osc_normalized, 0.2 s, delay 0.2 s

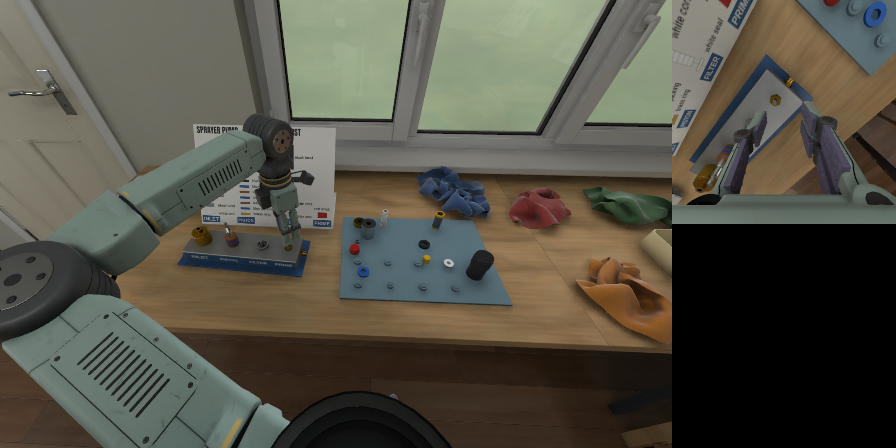R 658 241 856, 0 0 -100, -68 -73 -1, 44. Base. Camera 236 18 1320, 70 16 -69, 22 -98 0

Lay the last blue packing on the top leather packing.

[0.005, -0.283, -0.071, 0.010, 0.003, 0.198, 0.27, 0.000, 0.000, 0.000]
